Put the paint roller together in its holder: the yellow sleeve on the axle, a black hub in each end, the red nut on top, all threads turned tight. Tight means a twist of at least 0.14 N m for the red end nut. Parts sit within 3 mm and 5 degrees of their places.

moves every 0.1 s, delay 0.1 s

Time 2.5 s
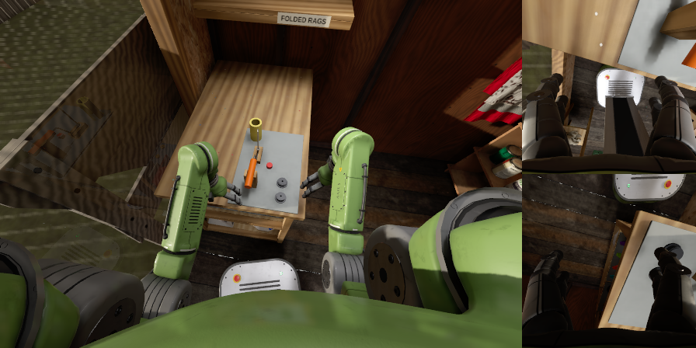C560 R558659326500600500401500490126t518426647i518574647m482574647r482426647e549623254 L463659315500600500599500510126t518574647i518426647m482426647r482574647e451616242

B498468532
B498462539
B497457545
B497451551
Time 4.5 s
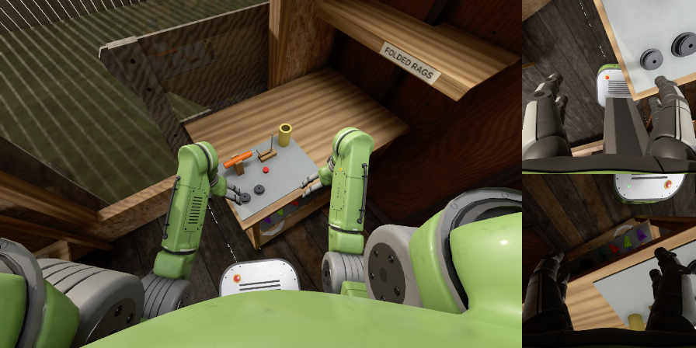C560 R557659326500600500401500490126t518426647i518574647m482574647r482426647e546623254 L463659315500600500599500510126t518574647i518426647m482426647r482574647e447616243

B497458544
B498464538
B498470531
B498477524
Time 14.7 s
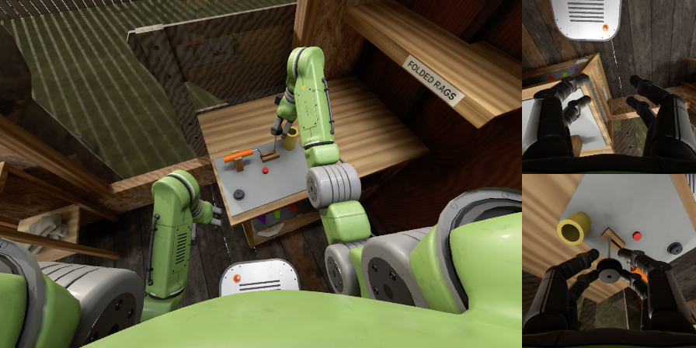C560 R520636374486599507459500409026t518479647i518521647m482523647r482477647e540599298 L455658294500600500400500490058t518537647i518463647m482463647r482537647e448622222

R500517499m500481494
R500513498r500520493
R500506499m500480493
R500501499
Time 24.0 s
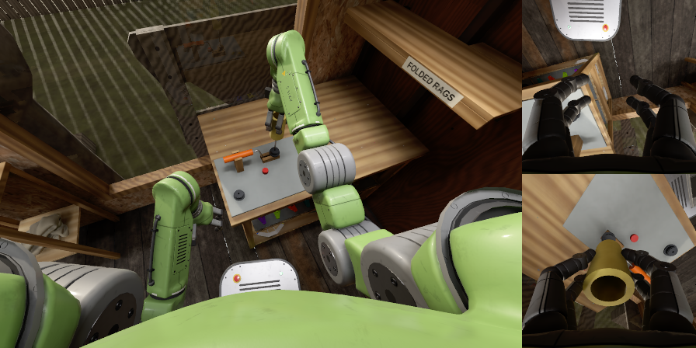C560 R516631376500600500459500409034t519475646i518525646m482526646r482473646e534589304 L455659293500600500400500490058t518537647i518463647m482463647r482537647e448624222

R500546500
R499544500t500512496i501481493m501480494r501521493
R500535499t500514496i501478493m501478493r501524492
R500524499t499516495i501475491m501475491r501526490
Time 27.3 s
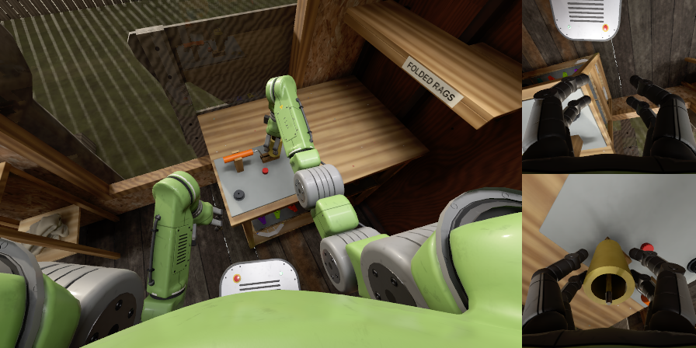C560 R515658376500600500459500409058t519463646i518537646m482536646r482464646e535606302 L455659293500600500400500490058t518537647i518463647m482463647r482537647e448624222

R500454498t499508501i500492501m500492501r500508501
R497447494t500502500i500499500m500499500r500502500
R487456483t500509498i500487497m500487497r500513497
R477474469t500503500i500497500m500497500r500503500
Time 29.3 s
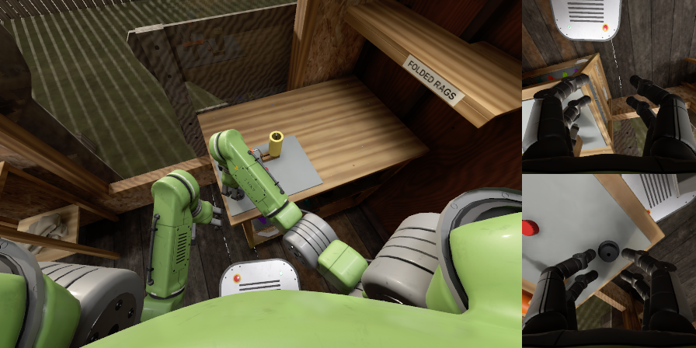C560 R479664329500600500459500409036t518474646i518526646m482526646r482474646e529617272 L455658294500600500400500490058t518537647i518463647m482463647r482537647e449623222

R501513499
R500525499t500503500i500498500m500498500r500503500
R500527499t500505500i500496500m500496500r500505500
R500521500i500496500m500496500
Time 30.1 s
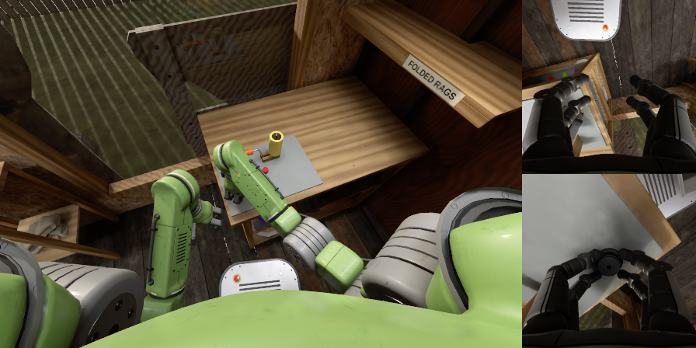C560 R479675329500600500459500409022t518482646i518520646m482520646r482481647e530623272 L455658294500600500400500490058t518537647i518463647m482463647r482537647e449623222

Rt500507497i500489496m500489496r500511496
Rt500508497i500489496m500488496r500512496
Rt500506499i500492498m500491498r500509498
Rt500506498i500492498m500491497r500509497
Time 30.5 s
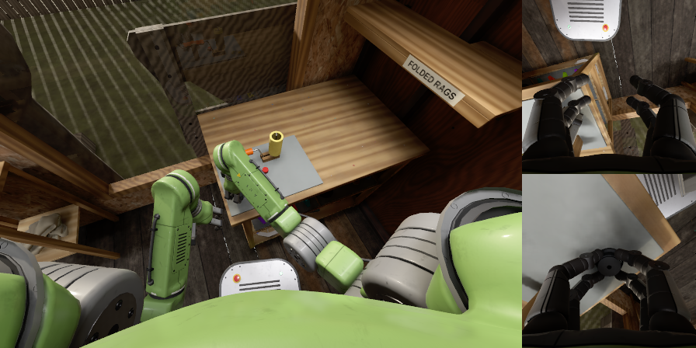C560 R479675329500600500459500409014t519485645i518516645m482516645r482485645e530623271 L455658294500600500400500490058t518537647i518463647m482463647r482537647e449623222

R501498500t500505498i500494498m500492497r500507497 L502499500
R503489501t500503499i500496499m500495498r500505498 L510495507504500500500
R506478504500498500500t500501499i500498499m500497499r500503499 L520491516510501500500e494509507
R515468511500496500500t499501500i500499500r500502500 L531487524518502500500
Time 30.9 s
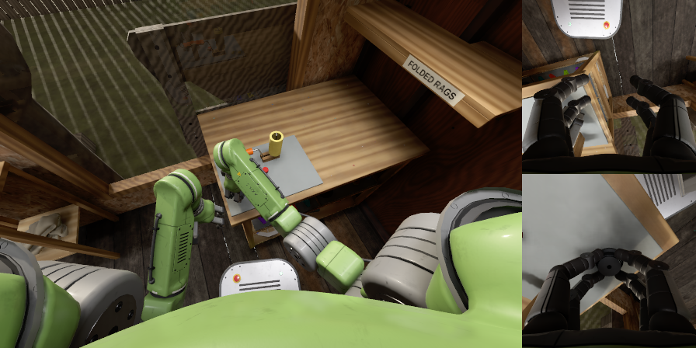C560 R479672329500600500459500409015t519485646i518516645m482516645r482485645e530622272 L457657296500600504400501490058t518537647i518463647m482463647r482537647e448623223

R524462519500494500500m500498500 L539485530525502500500
R530459525500492500500i500497499m500497499r500503499 L543483532531502500500
R532459526500491500500t500503499m500496499r500504498 L543483532534502500500e484520502
R532459527500490500500t500502499 L542484531535502500500
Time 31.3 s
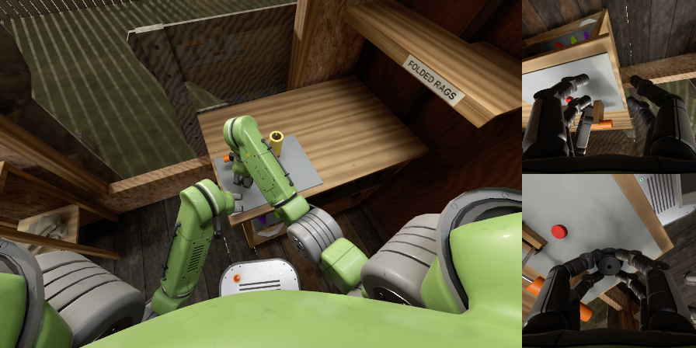C560 R489657338499600500468500405016t518484646i518516646m482517646r482485646e531615275 L473651309500592539400502494058t518537647i518463647m482463647r482537647e444634227

R532459526500490500500i500498499m500497499r500502499 L540485530536503500500
R533460526500490499500 L539486530537503500500
R533460527501490499500 L539486531537502500500
R533461527500491499500t500503499i500496499m500495499r500504499e505472520 L541486532537502501500e495506505
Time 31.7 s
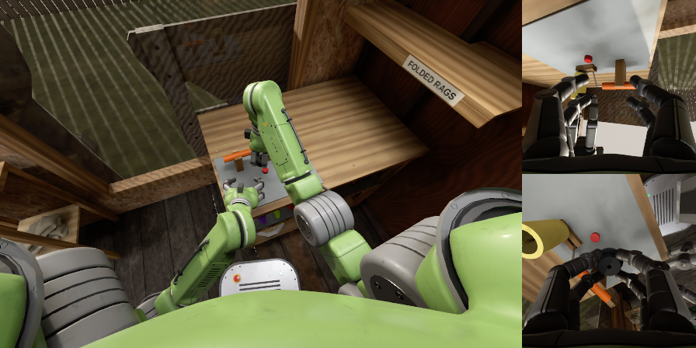C560 R503640349499600500482500402016t519485646i518517645m482517646r482485646e534603281 L489644324501562579400504498058t518537647i518463647m482463647r482537647e437639229

R531462525500492500500i500495498m500494498r500505498e506474521 L542486533536502502500e509507514
R525469521500494500500 L543486533533502502500e521509518
R519477514t500504499i500495499 L541486533529501502500
R510487507501498499500m500495499r500505499 L534488527522501502500
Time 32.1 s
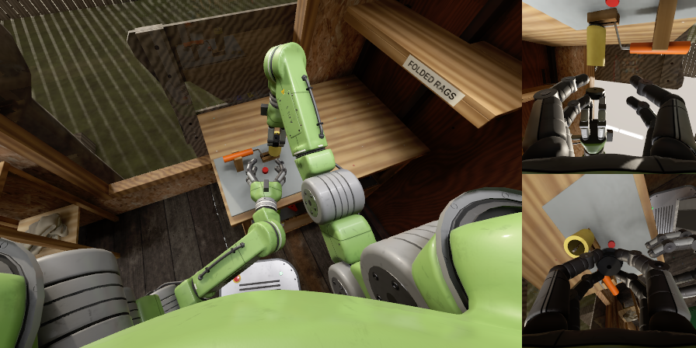C560 R514626359499600500492500400015t519485646i518516645m482516646r482485645e536591289 L507637338502518598400502501058t518537647i518463647m482463647r482537647e441642235

L525491520515501502500
Rt499502499i500496499m500496499r500504499 L512495511
R499499498t499501499i500499499m500498499r500501499 L502498504503500500500
Rt499500500i500499500r500501500
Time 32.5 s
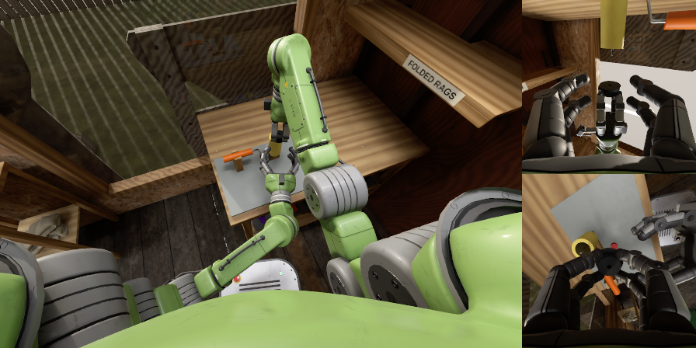C560 R516624360500600500493500400015t519485646i518516646m482517646r482485646e536588290 L516633346502501600400500502058t518537647i518463647m482463647r482537647e450643241

Ri500501500m501500500r501500500
Rt500502499i500499499m500498499r500502499
Rt500502499
hold
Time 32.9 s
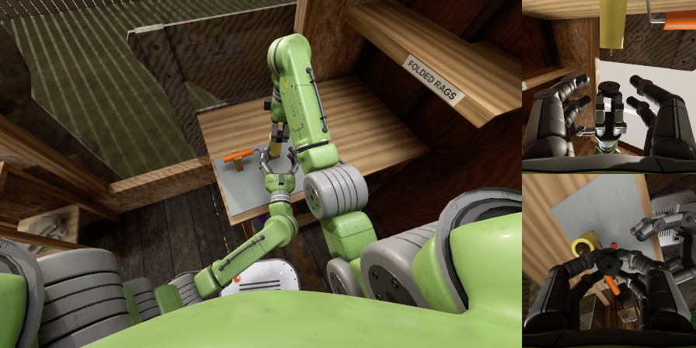C560 R516624360500600501493500400017t518484646i518517645m482517646r482484646e536588290 L515633346502500600400500502058t518537647i518463647m482463647r482537647e451643241

Rt500503499i500496499m500496498r500503499
Rt500504499i500494499m500494498r500505499
Rm500493498r500506498
hold
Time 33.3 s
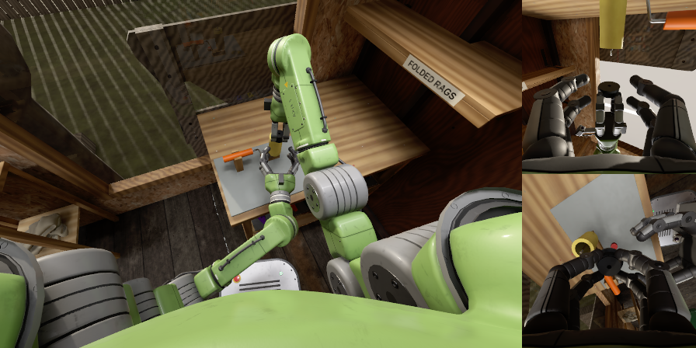C560 R516624360500600501493501400015t519485646i518516645m482516645r482485646e536588290 L515633346502500600400500502058t518537647i518463647m482463647r482537647e451643241

Rm500495499r500505499
Rt499502499i501497499m501497499r501503499 L499499504
Ri501498499m501498499r501502499 L499499513
Rt500501500i501499500m501499500r501501500 L499499520
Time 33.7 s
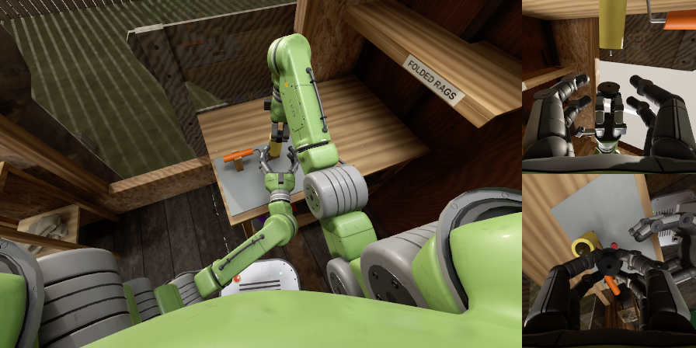C560 R516624360500600501493501400015t518484646i518516646m482517646r482485646e536588290 L515633347502500600400500502058t518537647i518463647m482463647r482537647e451643241

L500500522
Rt500502499i501498499m501497499 L500499519t500494500i500506500m500506500r500494500
Rm501498499 L500500516t500489500i500511500m500511500r500489500
L500499511t500495499i500506499m500506499r500494499
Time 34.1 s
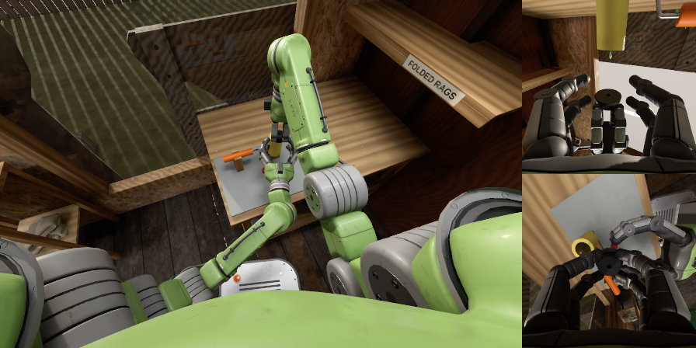C560 R516624360500600501493500400016t519484646i518516646m482517646r482484646e536588290 L515633356502500600400500502053t518534647i518466647m482466647r482534647e455643244

Lt500486497i500520495m500520495r500480495
Rm501497499r501503499 Lt500496500i500503500m500501500r500497500
Rt500503499i501497499m501496499 Lt500494499i500508499m500510498r500490498
Ri501497499m501496499r501504499 Lt500489496i500516494m500525492r500476492
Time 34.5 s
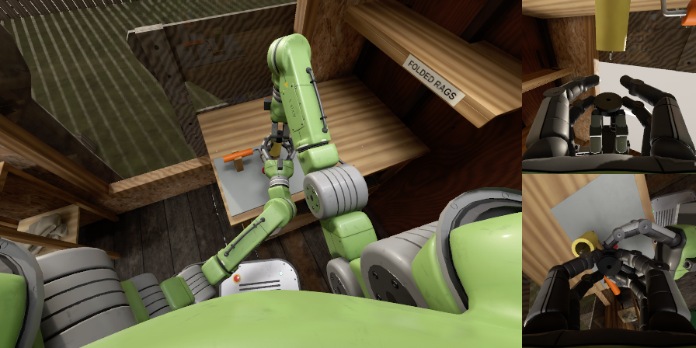C560 R516624360500600501493501400016t519484646i518516645m482517646r482484646e536588290 L515633358502500600400500502029t518523646i518479645m482471646r482528646e456643245

Ri501497499m501496499r501504499 Lt500483493i500524489m500532488r500470488
Ri501497499m501496499r501504499 Lt500505502i500492503m500503501r500498501
Ri501497499m501496499r501503499 Lm500503501
Lm500504501
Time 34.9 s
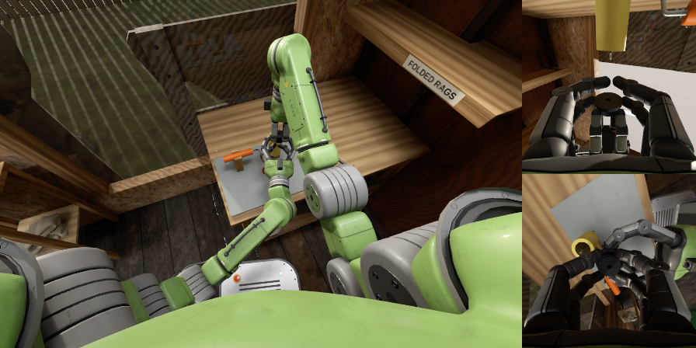C560 R516624360500600501493501400016t519484646i518516645m482517646r482485646e536588290 L515633358502500600400500502012t518517644i518488642m482472647r482527647e456643245

Li500492502m500506500r500496500
Rt500502499i501498499m501498499r501502499 Lm500506499
Rt500501500i500499500m500499500r500501500 Lm500507498r500495499
Rt500499500i500501500m500501500r500499500 Lm500508498r500494499
Rt500499500i500502500m500502500r500499500
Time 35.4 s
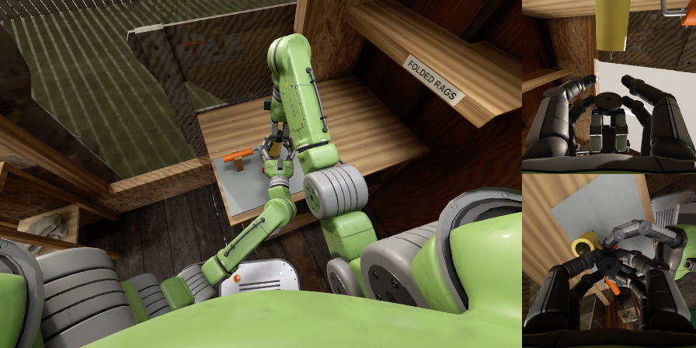C560 R516624360500600501493501400016t519484646i518516645m482517646r482484646e536588290 L515633358502500600400500502034t518525647i518475647m482472648r482528648e456643245

Rt500498500i500502500m500502500r500498500 Lm500508498r500493498
Rt500497500i500503500m500503500r500498500 Lm500509498
Rt500494500i500505500m500505500r500493500 Lr500492498
Ri500505500r500492500 Lm500510498
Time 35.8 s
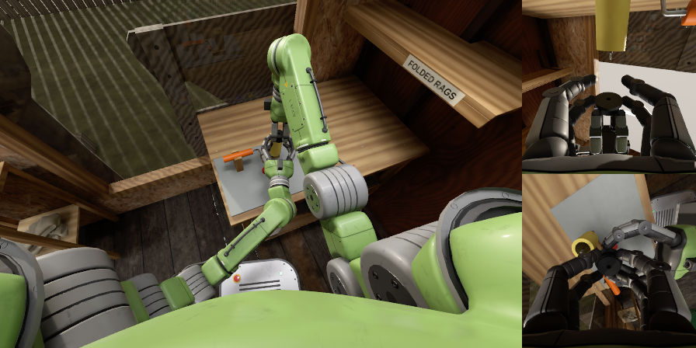C560 R516624360500600501493501400021t519482646i518518645m482519646r482482646e536588290 L515633358502500600400500502034t518525647i518475647m482472647r482528647e456643245

Rt500496500i500504501m500504500 Lm500510497r500491498
Rr500498500 Lm500511497
R500498499t500497501i500504501m500503501r500498500 Lm500511497r500490497
R499491499m500503501 Lm500511497
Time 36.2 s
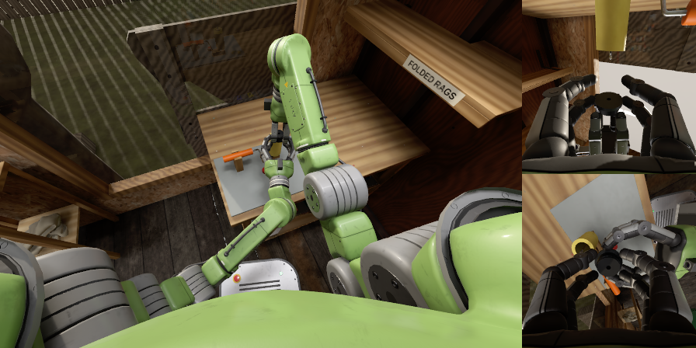C560 R516624360500600500493500400031t519476646i518523646m482524646r482475646e536588290 L515633358502500600400500502034t518525647i518475647m482473647r482528647e456643245

R499489500 Lm500512497r500489497
Lr500488497
hold
R500499499 Lm500513497r500487497
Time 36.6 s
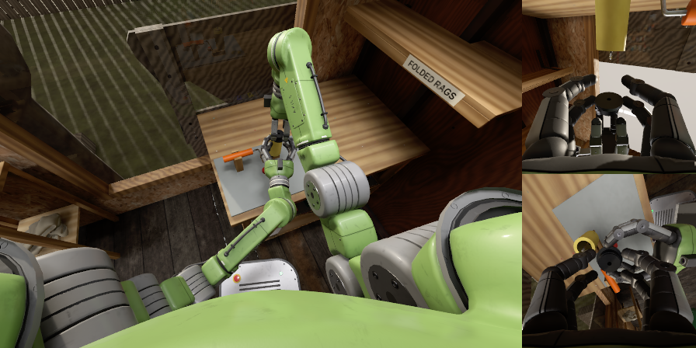C560 R516621360500600501493501400036t519474647i518526646m482526647r482474646e536586290 L515633358502500600400500502034t518525647i518475647m482473647r482528647e456643245

hold
Lm500514496r500486496
hold
Lr500485496
L500499499m500515496r500485496
Lr500484496
hold
Lm500516496r500483496
hold
R500497501
R501492505 Lm500517495r500482495
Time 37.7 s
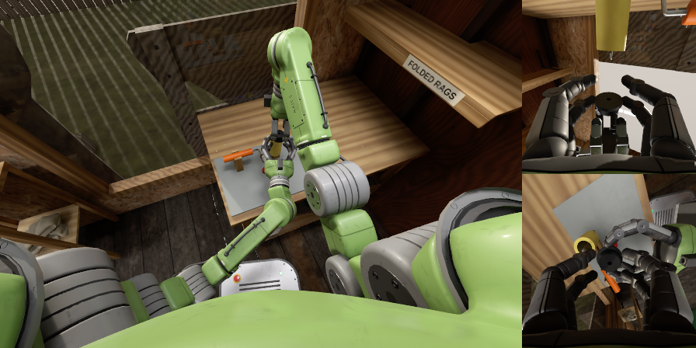C560 R516621360500600500493500400036t519474647i518526646m482526647r482474646e536586290 L515633358502500600400500502034t518525647i518475647m482473647r482527647e456643245

R504489508t500502500i500498500m500497500r500502500
R508489508t500506499i500493499m500492498r500507499 Lm500518495
R516491515t500502500i500499500m500498500r500501500 Lr500481495
R525491529t500499500m500501500 Lm500519495
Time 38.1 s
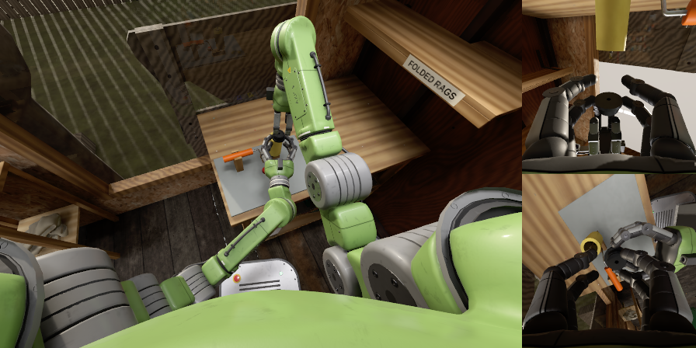C560 R518617364500600500493500400029t519478646i518523646m482522646r482477646e536583293 L515633358502500600400500502034t518525647i518475647m482473647r482527647e456643245

R532493540r500498501 Lm500519494r500480495
R534495544i500501500
R534500544 Lm500520494r500480494
R534504543
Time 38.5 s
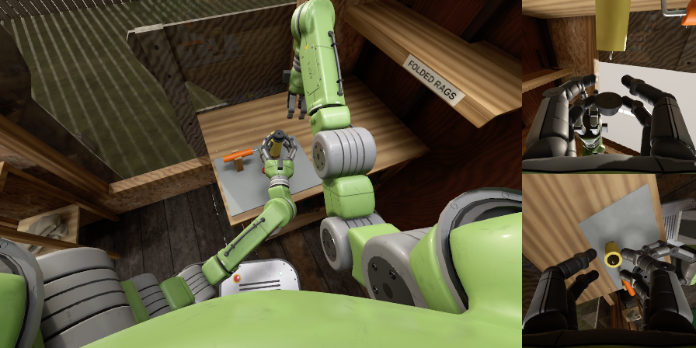C560 R531615380500600499493499400033t519475647i518525646m482524646r482475647e540578306 L515633358502500600400500502034t518525647i518475647m482473647r482527647e456643245

R528510536 L500498498500500508500m500521494r500479494
R519514524 L500498498500500521500
R510514512 L500497498501500534500m500521493r500479493
L499495498502500545500m500522493r500478493
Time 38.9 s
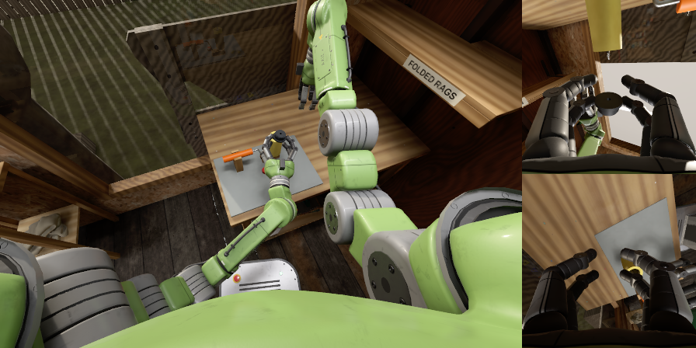C560 R541620393500600499493499400033t519475647i518524646m482524646r482475647e544578318 L515633358502501600402481502034t518525647i518475647m482473647r482527647e456643245

L499494498502500551500
L499494499501500553500
L499493499501500553500m500523493r500478492
L499493499502500553500r500477492
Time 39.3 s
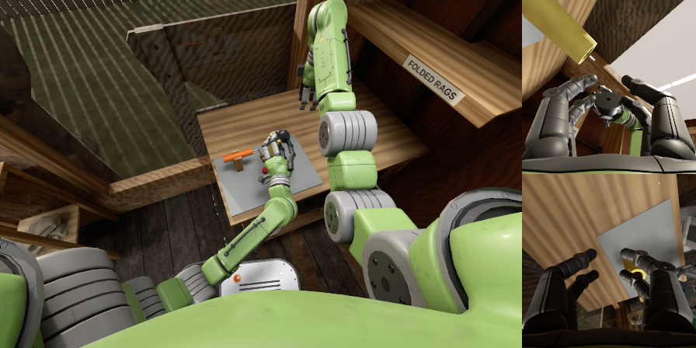C560 R542621394500600500493500400033t519475647i518524646m482524646r482475647e545579319 L515631358502500600439421502034t518525647i518475647m482473647r482527647e456642245

R500500499 L500493502502500553500m500524492
L500493507501500553500r500477492
L499494511501500553500
L499495515502500554500m500525492
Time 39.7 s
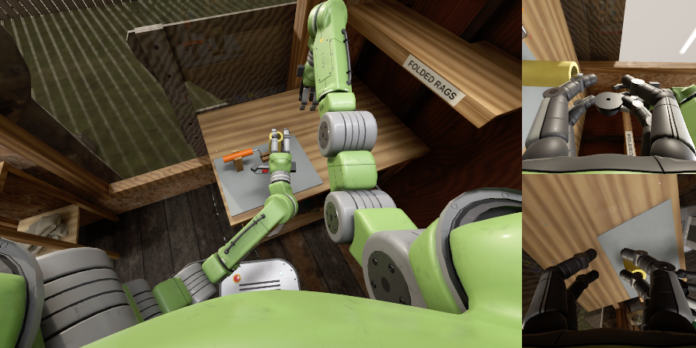C560 R542621394500600500493500400033t519475647i518524646m482524646r482475647e545580319 L515628360502500600510401500034t518525647i518475647m482473647r482527647e457641246

L499496518502500554500r500476492e509498511
L500497519501500553500m500526491e509497512
L499499519501500553500r500476491e508496512
L499498517502500553500e507495511
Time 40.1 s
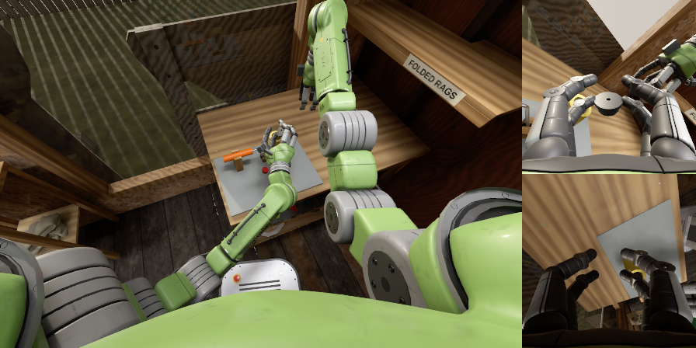C560 R542621394500600501493501400033t519475647i518524646m482524646r482475647e545580319 L516627368502500600576435498034t518525647i518475647m482473647r482527647e460639250

L499500513501500549500m500527491r500475491
L499499509501500540500
L499499505501500527500m500527490
L499499501500500513500m500528490
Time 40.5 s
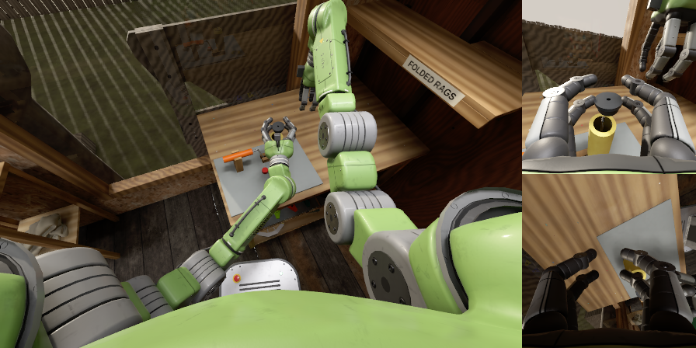C560 R542622394500600501493501400033t519475647i518524646m482524646r482475647e545580319 L515627373502499600600494498034t518525647i518475647m482473647r482527647e462638253

Lr500474491
hold
Lm500529490
Lm500529489r500474490
hold
R498499498 Lm500530489r500473490
hold
